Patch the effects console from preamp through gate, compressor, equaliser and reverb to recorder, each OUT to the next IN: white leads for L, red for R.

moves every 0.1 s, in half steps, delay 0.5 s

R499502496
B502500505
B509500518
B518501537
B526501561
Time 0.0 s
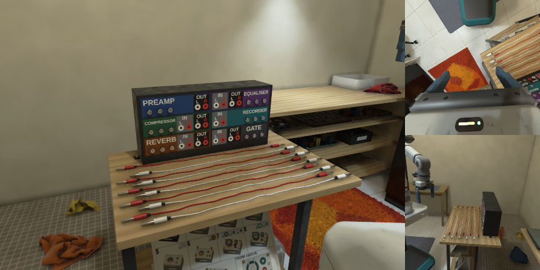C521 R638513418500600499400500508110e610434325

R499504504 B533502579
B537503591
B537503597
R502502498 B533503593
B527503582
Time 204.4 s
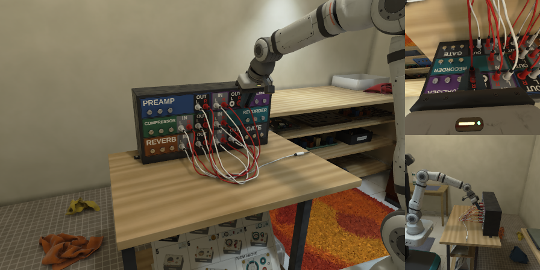C521 R540556484482585550406501465012e590484365

R490500529
R490500529
hold
R492500520
hold
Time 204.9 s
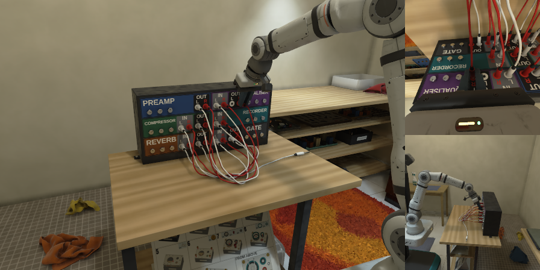C521 R538556488482586548407501465012e588486370

hold
R498500509
R500498498507500503510
R501498496
hold
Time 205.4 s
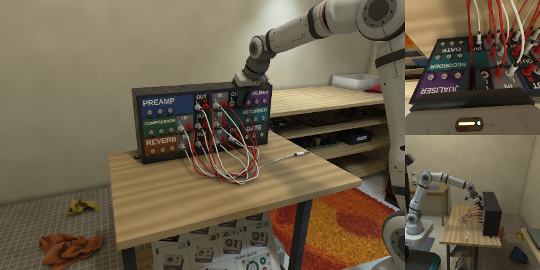C521 R538556489483586547406500465012e587486372

hold
R501500496
R504492489
R510480481
R528466467500506500500
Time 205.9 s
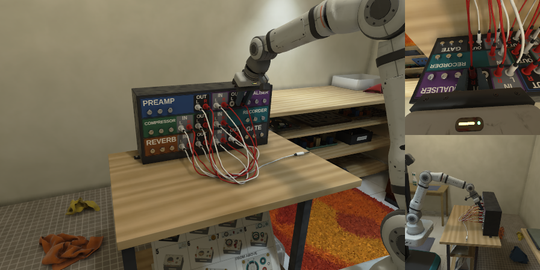C521 R538556489482585549406500465022e588486370

R548458457500516500500
R576462453500532500500
R597478458500548500500
R610504470500558500500
R612524480500560500500
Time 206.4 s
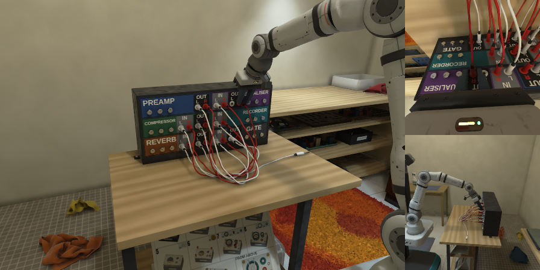C521 R540552486482585550406500466022e590484366

R610544490500560500500
R603558494500560500500
R591574496500560500500
R581588497500560500500
R567600496500560500500
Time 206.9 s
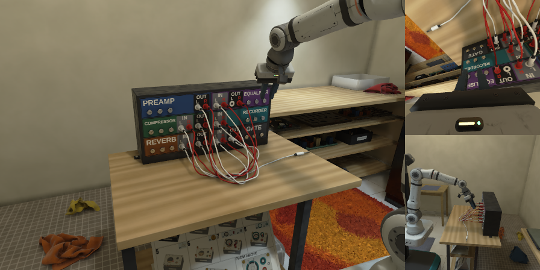C521 R564549478503585553400500505022e596481354

R554606496500560500500
R540604495500560500500
R528598496500560500500
R515582495500558500500
R509564494500556500500
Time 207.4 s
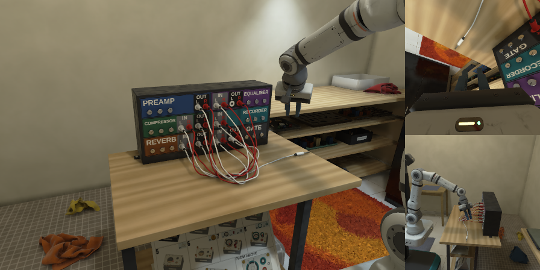C521 R586568477529585545416500554022e595482361

R505542495500544500500
R503526495500528500500
R501512496500514500500
R502504498
hold
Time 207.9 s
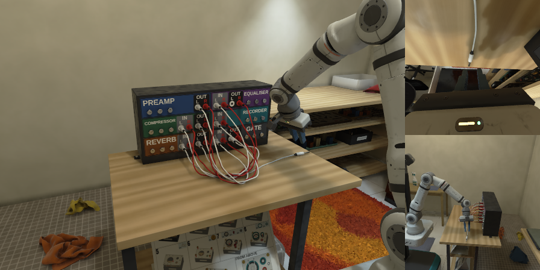C521 R592591476547585524454500589022e589489380

hold
hold
R506514501502504502500
R509526504502506502500
R509528504
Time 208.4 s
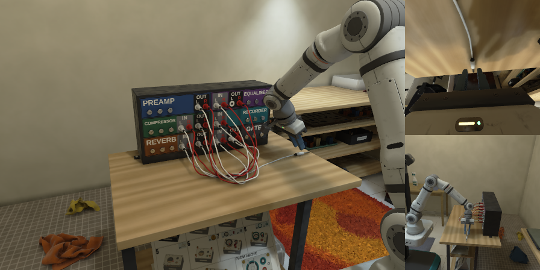C521 R593594476550585518466500594022e588492385

R502518502500502500500
R502514498
R500516498
R502514498
R502510498
R502506498
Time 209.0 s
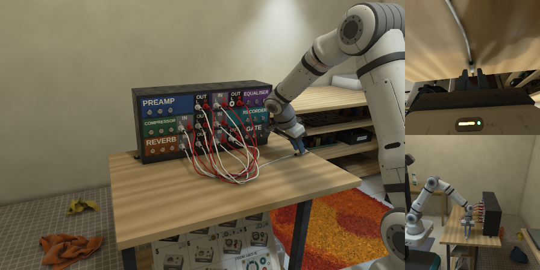C521 R594599477550585517469499595022e587493388

hold
hold
R499500496500500500478
hold
R500502498
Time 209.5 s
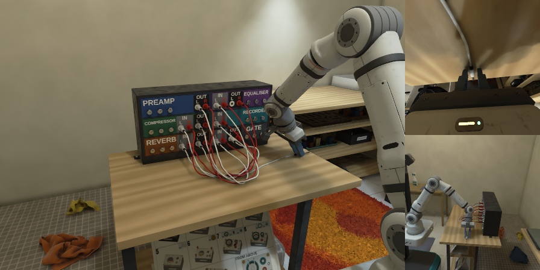C521 R594602477550585517469500595022e587494389

hold
hold
R502502498
hold
hold
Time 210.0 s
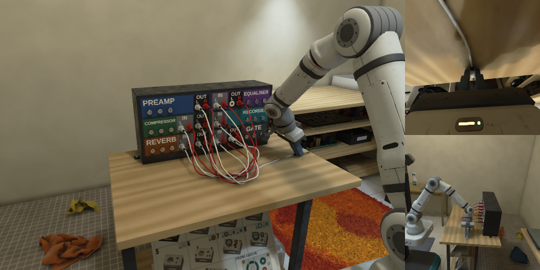C521 R594602477550585516469500595011e587494389

R502488498
R501470496500496500500
R500438492502484500500
R497410488502468500500
R489386480500454500500
R483374471500444498500
R470372464502440498500
R456378458500440500500
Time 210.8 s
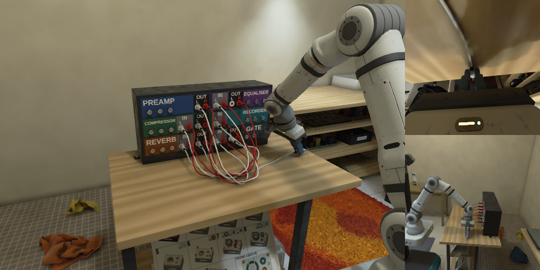C521 R594596477549585519465500594011e588492385

R435392455500440500500
R416408453500438500500
R396432457500438498500
R381456469500438500500
R369482490500440500500
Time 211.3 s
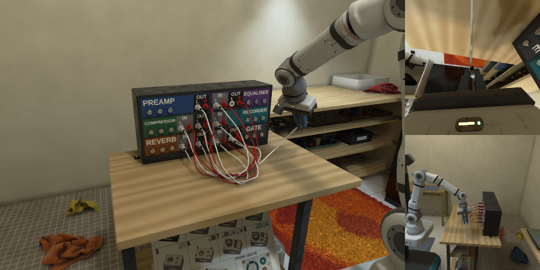C521 R588566470536585540426499568011e596482357

R369500510500440500500
R381518534500438500500
R398526549500438500500
R421528552500444500500
R443524547500452500500
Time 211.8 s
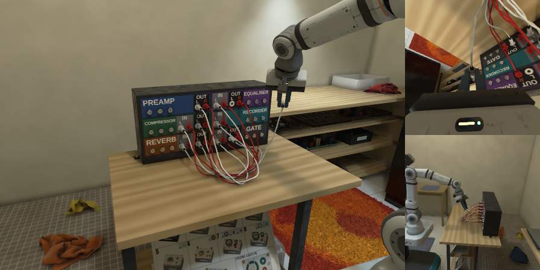C521 R561550462511584553402500520011e599480343

R466518534500470502500
R482512520500486502500
R492506508
R496504501500498500500
hold
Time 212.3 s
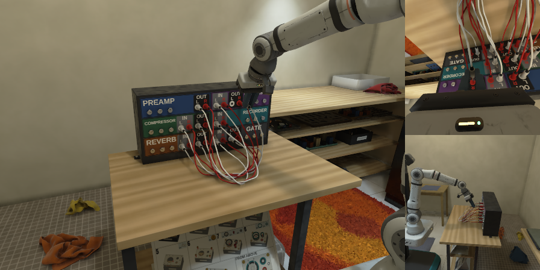C521 R538554473485585551404500471011e592482356

hold
hold
R500500500
R499500504500500498500
R497502507
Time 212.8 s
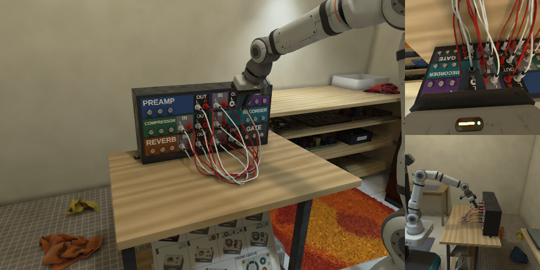C521 R535556476481584550407500464011e591483360

R495502507
R495500507
R496498509
R498500509
R498500509
R495500507
R495500507
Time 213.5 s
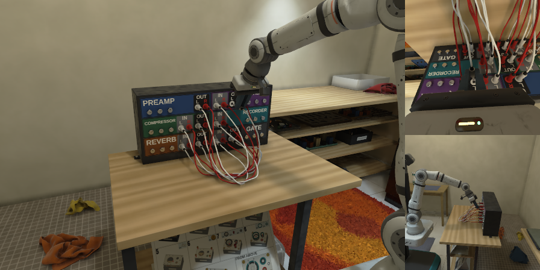C521 R534556478481585550407500464011e589483362

hold
R500500500
hold
hold
R495500507
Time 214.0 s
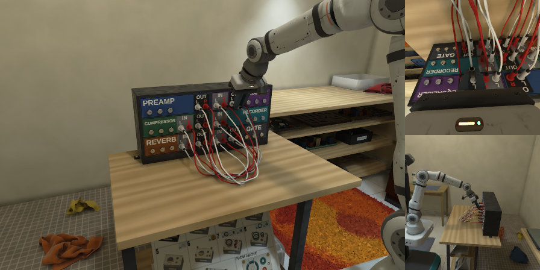C521 R533556481481585550407500464011e588484364

R492500518
R491500524
R489500525
R488500529
R486502532
R491502523
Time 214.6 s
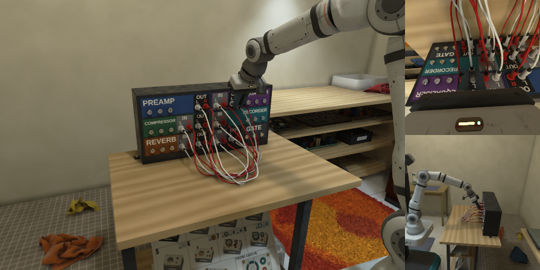C521 R533556482481585550407500464011e587485366

R492502518504500501500
hold
hold
R495500507
R500500498507500503510
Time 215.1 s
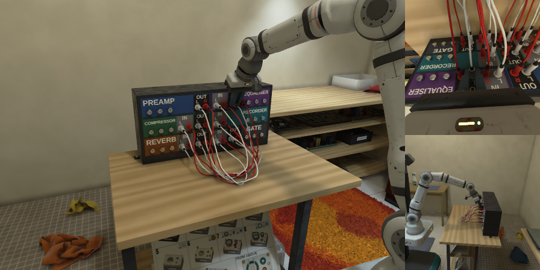C521 R531556487482586548406500465011e585487371

R499500496
hold
hold
R503498493
R506486480500500500500
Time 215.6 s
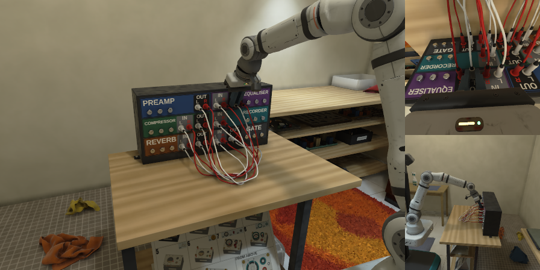C521 R531556487483586548406501465011e585486370

R508472461
R509456428
R509448402498500500540
R509444383498500498540
R508450379498500498540
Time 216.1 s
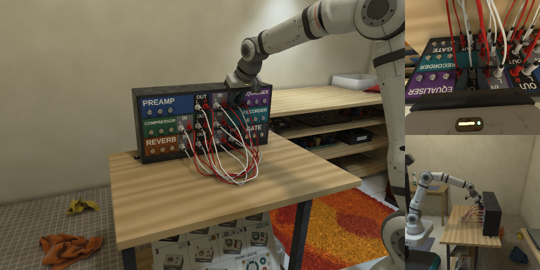C521 R531556486482585550406501465021e586485369

R506456376498500498540
R506458376498500500540
R503462383496502499540
R501468393496502499540
R499478420498500498540
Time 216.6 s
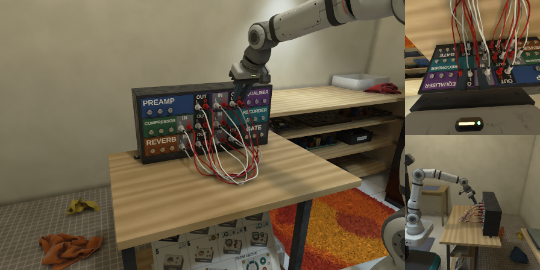C521 R533544466482585549406501465028e595481349

R499488449498500498540
R498496474498500500532
hold
R500500492
hold
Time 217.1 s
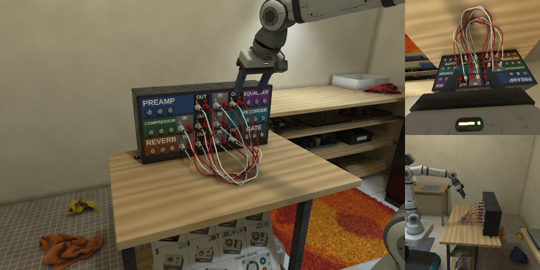C521 R535535438483586548406500466073e609481331

hold
R499500496
hold
R497500497
hold
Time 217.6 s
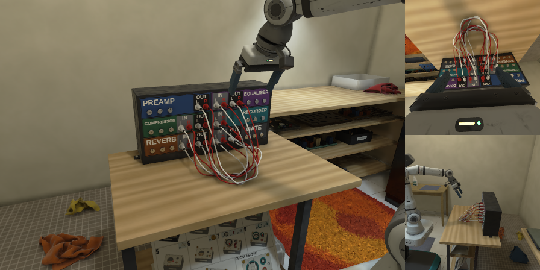C521 R535534433483586547406500466110e610481330

hold
hold
hold
hold
hold
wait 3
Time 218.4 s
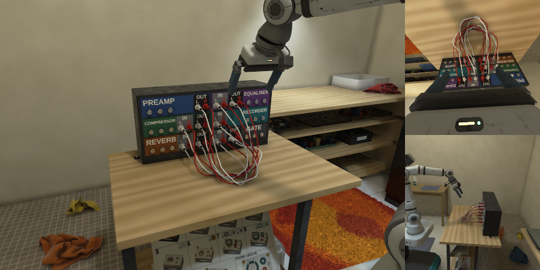C521 R534533433483586547406500466110e610481330

hold
hold
hold
hold
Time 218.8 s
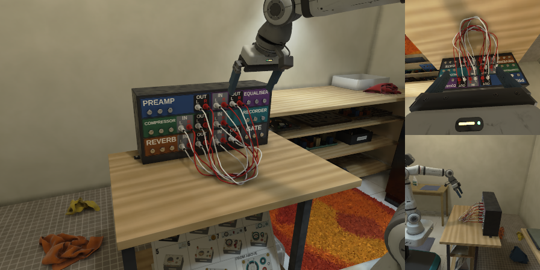C521 R534533433483586547406500466110e610481330

hold
hold
hold
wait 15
R499500494
done
